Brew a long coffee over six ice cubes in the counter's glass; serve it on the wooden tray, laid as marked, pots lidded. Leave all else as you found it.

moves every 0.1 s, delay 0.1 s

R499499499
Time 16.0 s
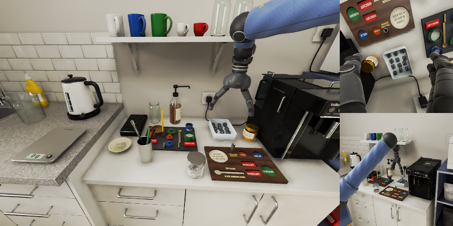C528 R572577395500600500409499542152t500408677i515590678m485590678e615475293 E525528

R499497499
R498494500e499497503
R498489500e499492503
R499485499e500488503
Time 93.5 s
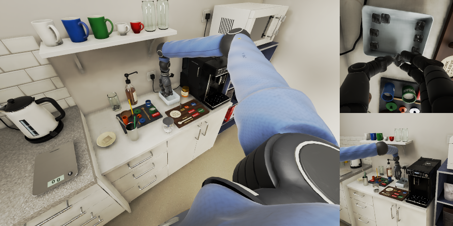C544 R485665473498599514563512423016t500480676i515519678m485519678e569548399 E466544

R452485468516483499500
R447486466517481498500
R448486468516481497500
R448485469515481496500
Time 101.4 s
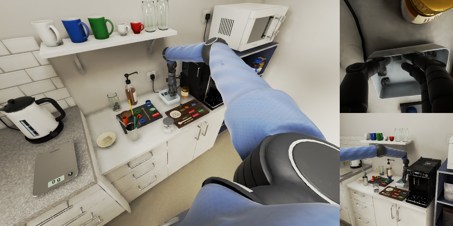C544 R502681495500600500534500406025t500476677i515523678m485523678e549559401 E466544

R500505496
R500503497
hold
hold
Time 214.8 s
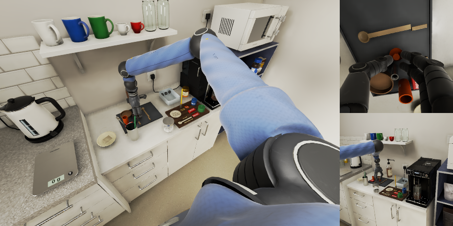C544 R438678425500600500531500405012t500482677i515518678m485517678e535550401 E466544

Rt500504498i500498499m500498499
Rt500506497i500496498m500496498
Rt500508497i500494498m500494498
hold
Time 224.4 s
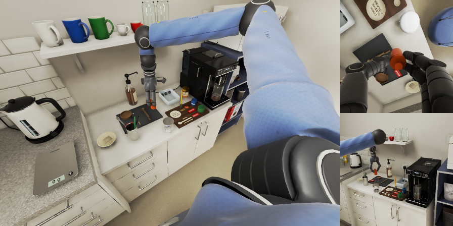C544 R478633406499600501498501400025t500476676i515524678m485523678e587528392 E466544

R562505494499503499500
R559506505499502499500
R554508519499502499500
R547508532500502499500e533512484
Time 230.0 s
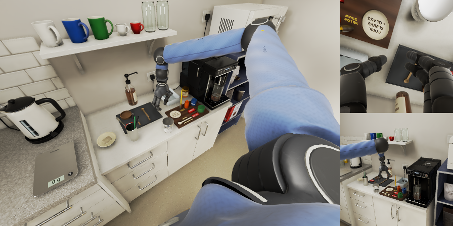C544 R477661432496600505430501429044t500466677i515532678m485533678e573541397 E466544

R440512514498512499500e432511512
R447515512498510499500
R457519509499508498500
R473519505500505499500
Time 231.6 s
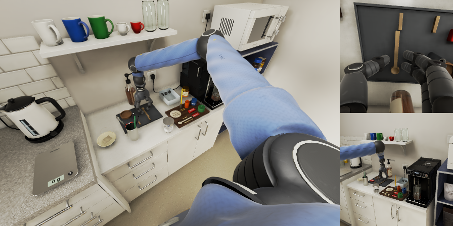C544 R449679438500600500417500445026t500475677i515523678m485523678e542552401 E466544

Rt500502500i500498500m500499500
R500499499t500506499i500496499m500497499
Rt500499501i500502501m500502501
hold
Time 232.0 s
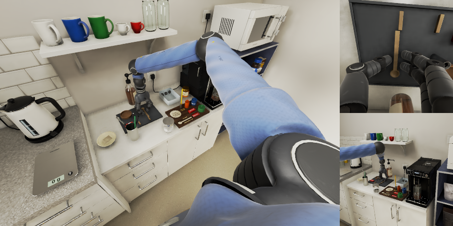C544 R449681438500600500417500445018t500479676i515519677m485520677e542553401 E466544

Rt500502501i500498501m500497501
Ri500496500m500495500
Rt500505500i500495500m500494500
Rt500505500i500495500m500494500
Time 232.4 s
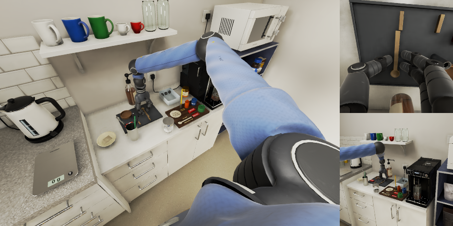C544 R449681438500600500417500445015t500481677i515518678m485518678e542553401 E466544

Rt500505500i500495500
Rt500502499i500498499m500497499
Rt500501500i500498500m500499500
hold
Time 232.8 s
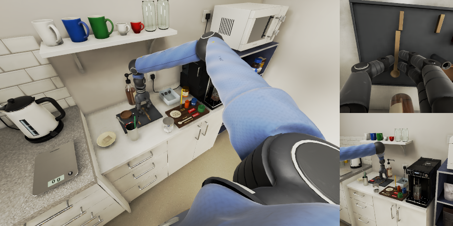C544 R449681438500600500417500445006t500485676i515514678m485513678e542553401 E466544

Rt500501500i500499500m500498500
Rt500505498i500497498m500496498
hold
R500497498m500497499
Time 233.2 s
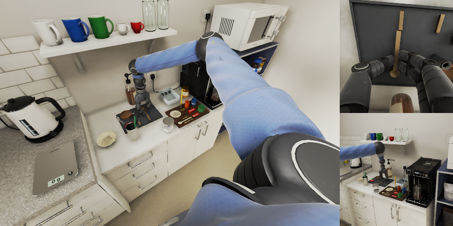C544 R449681438500600500417500445002t500487676i515512677m485511677e542553401 E466544

R500489498500498500500i500499500
R502480498500496500500t500501500e500488500
R511475496500490500500t500496502i500502502m500504501
R522475493500482500500m500504501
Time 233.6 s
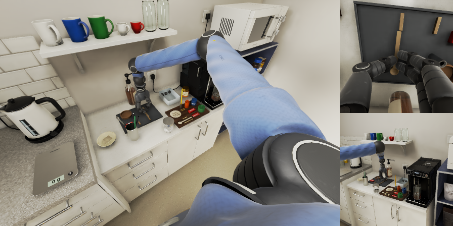C544 R450677438499600500419500441000t500490675i515511677m485509677e545549401 E466544

R538480488500476499500
R547479487500471500500
R553484485499469500500
R555489484499469499500e549488490
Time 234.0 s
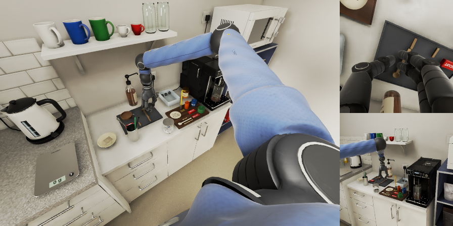C544 R466669433499600501447500415004t500486676i515513678m485513678e565543399 E466544

R556493484500469499500e548491488
R555494484500469499500e551494486
R556496484499469500500e551497484
R556500483499469499500
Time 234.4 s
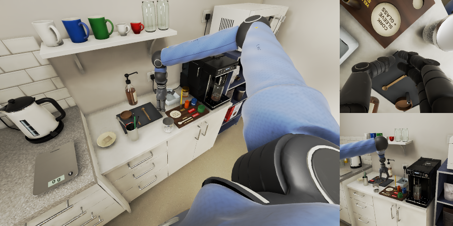C544 R490665427499600501492501400004t500486676i515513678m485513678e588537393 E466544

R556503483499469499500
R554506484499470499500
R546513486500473500500
R535518489500476500500e530519486
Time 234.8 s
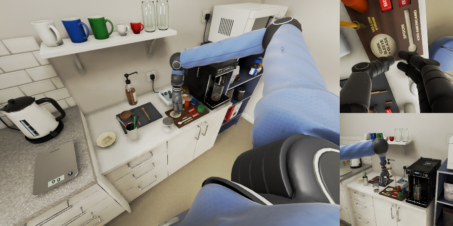C544 R514668421500600500536500407004t500486676i515513678m485513678e609541384 E466544

R521519493500482499500e517520493
R509516497500489499500e504513499
R502510498e500505501
R500502498500499500500
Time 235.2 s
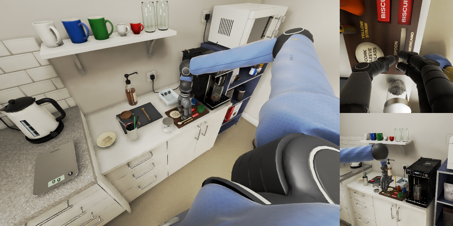C544 R522676419500600500557500418004t500486676i515513678m485513678e613546382 E466544

hold
hold
Ri500501500
Rt500489504i500511504m500511504
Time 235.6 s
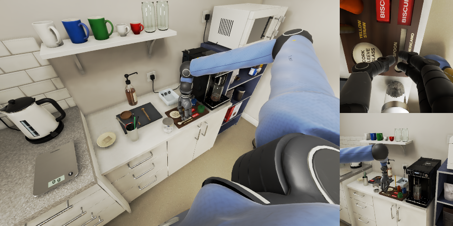C544 R522677418500600500557500418004t500486676i515513678m485513678e613547382 E466544

Rt500469508i500529507m500527507
Rt500444506i500561504m500557505
Rt500438497i500559498m500553500
Rt500458494i500539495m500547494
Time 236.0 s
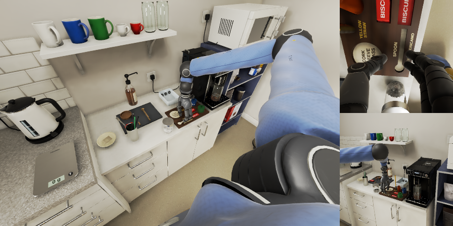C544 R522677418500600500557500418088t500444685i515556686m485552686e613547382 E466544

Rt500476493i500525493
Rt500493497m500516495
Rt500494497
R499497499t500501499i500498499m500500499
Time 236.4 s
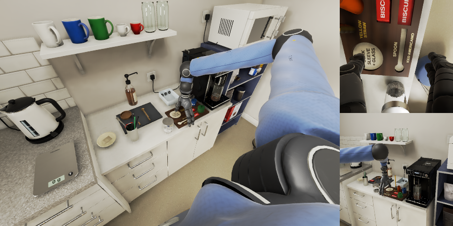C544 R522677418500600500557500418152t500412678i515589679m485588679e613547382 E466544

R499493499t500509499i500489499m500489499
R498487500500502500500t500513500i500489500
R495485503500504500500t500511499i500489499m500490499
R491485507500506500500t500507500i500488500m500489500
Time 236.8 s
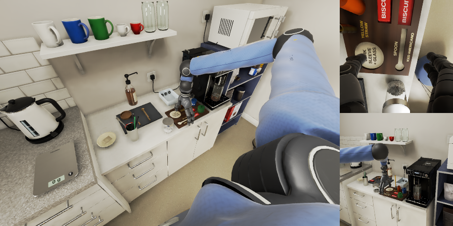C544 R521673419500600500555500417134t500421677i515579678m485578678e613545382 E466544

R484488512500509500500t500505500i500488500m500488500
R478490517501512499500t500505500i500488500m500488500
R471493520501515499500t500506500i500488500m500488500e467493516
R468495521500517500500t500507500i500488500m500488500
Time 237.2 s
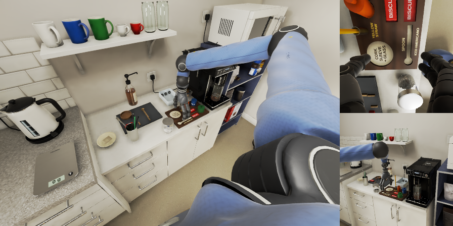C544 R514669426500600500542500409113t500429677i515564678m485564678e603543387 E466544

R466496519501518500500t500508500i500488500m500488500
R465497517501520500500t500509500i500488500m500488500
R466498513501520500500t500509499i500488494m500488494
R465497511501521501500t500509499i500488489m500488489
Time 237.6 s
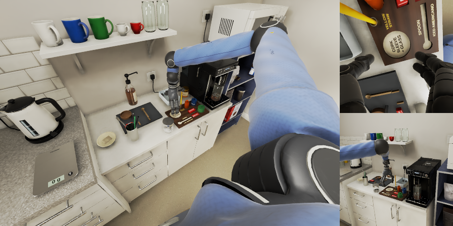C544 R499668434500600500514500401088t500438677i515549678m485549678e588542393 E466544

R466498507501521501500t500509500i500487483m500487483e469502510
R466498505501520500500t500510500i500489488m500489488
R467498503501520500500t500512492i500489493m500489493
R468498502501520500500t500512488i500490498m500490498
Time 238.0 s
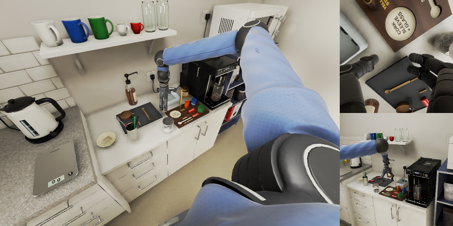C544 R484668437500600500483501401060t500450676i515533661m485533661e575543397 E466544

R468498501500520501500t500512484i500494499m500494499
R466498500500521501500t500511489i500495500m500495500
R466498500501521500500t500509494i500495500m500495500
R466498501501520500500t500507498e467505505
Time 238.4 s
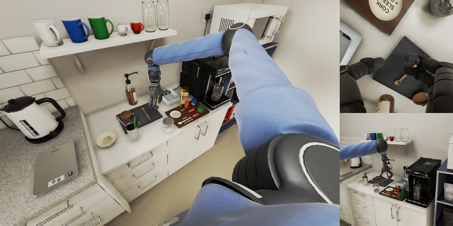C544 R470667438500600500453500412036t500466659i515524660m485525660e562545400 E466544

R465500501500520500500t500506500e467505504
R465500500500520500500t500505500
R468503500500518500500t500502500
R473506501500515501500t500503499i500498499m500498499
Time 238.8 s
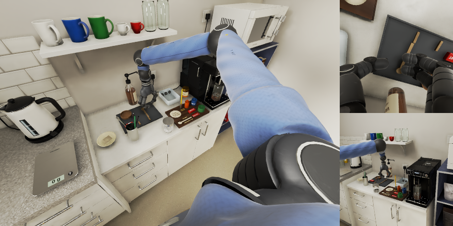C544 R455668439500600500429500430025t500474659i515521660m485521660e548547401 E466544

R481509500500512501500t500501500i500499500m500499500
R488510499501510500500t500502499i500498499m500498499
R494512499501507500500t500502500i500501500m500501500
R497511498
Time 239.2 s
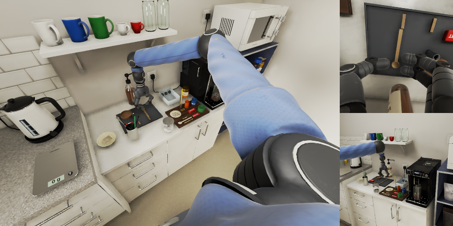C544 R448673440500600500418500443022t500475658i515520659m485520660e542552401 E466544

R499505499500501500500t500502501
hold
hold
hold
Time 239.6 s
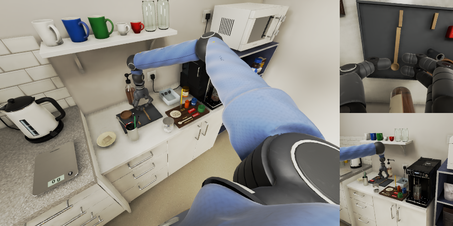C544 R448675440500600500417500445021t500478659i515521660m485521660e542553401 E466544

R501506497501501501500
R502513495501503500500
R502517495500503500500
R500516497
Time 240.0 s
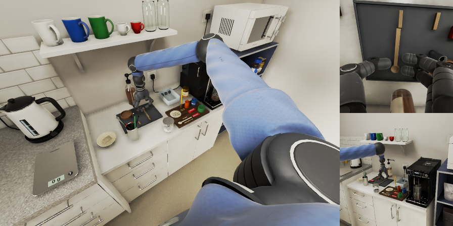C544 R448679439500600500415500447021t500478659i515521660m485521660e542556401 E466544

R500515498e494509501
R500512498
R500506499
hold
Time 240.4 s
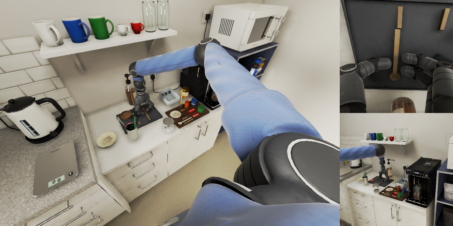C544 R448687438500600500415500448021t500478659i515521660m485521660e541560401 E466544

hold
R500498498
Rt500504500i500496501m500496501
Rt500505500
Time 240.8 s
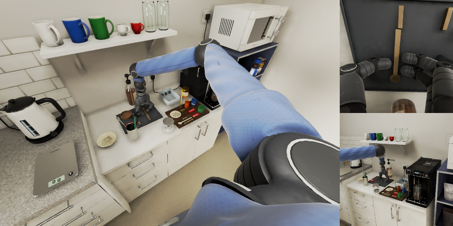C544 R448687438500600500415500448020t500478659i515521660m485521660e542559401 E466544

Ri500495500m500495500
Rt500504500i500494500m500494500
Rt500503500i500495500m500494500
Rt500503500i500495500m500495500
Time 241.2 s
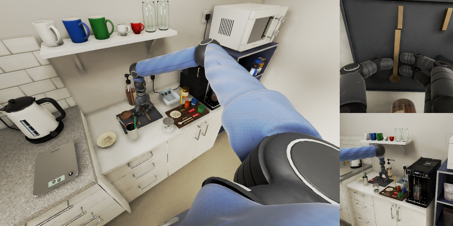C544 R448687438500600500415500448009t500484659i515515660m485515660e542559401 E466544

Rt500499500i500499500m500499500
Rt500501499i500499499m500499499
Rt500502498i500498498m500498498
hold
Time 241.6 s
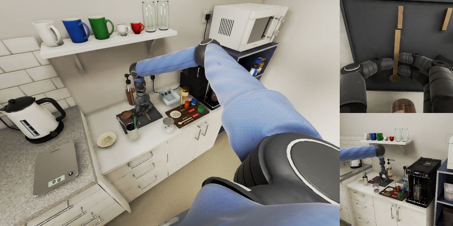C544 R448687438500600500415500448007t500484659i515513660m485513660e542559401 E466544

Rt500503499i500497499m500497499
hold
hold
R500494499
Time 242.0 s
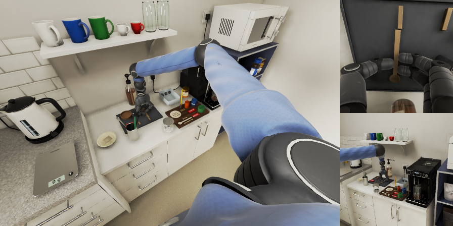C544 R448687438500600500415500448005t500484659i515512660m485512660e542559401 E466544

R500491499t500503498
R500489499
R499489499i500498499m500498499
R499489499
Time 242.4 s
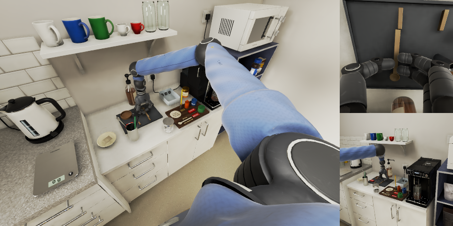C544 R449684438500600500415500448003t500485658i515511660m485511660e542558401 E466544

R499490498
R500493498
R500497499
hold
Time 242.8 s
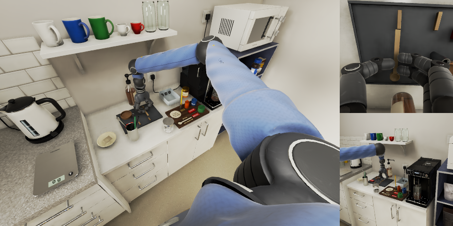C544 R448681438500600500415500448003t500485658i515511660m485511660e543557401 E466544

hold
R500489498500499500500
R503479498500496500500
R511475496500490500500
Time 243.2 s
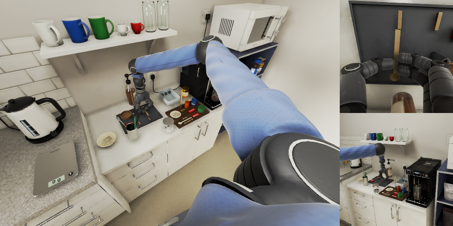C544 R449678438500600500416500446003t500485658i515511660m485511660e544554401 E466544

R521477493500483500500e521484499
R535482490500477500500e534483497
R547485488500473500500
R555490486499470499500
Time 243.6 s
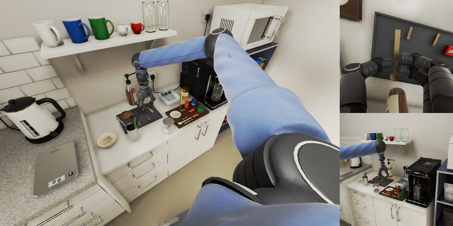C544 R460669436499600501434500425003t500485658i515511660m485511660e560546400 E466544

R555491486499469499500
R556496484499468499500
R556497484500468500500e551496487
R556499484500469500500e552495484
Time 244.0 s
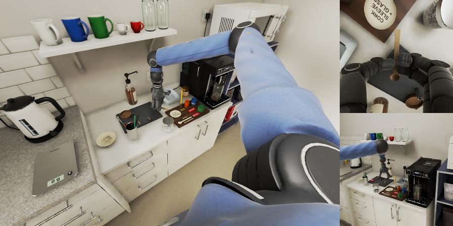C544 R484667430500600500476500403003t500485658i515511660m485511660e583543395 E466544

R556501484499469500500
R556505482499469499500t500502499i500497498
R554507483500469499500
R546513484500471499500
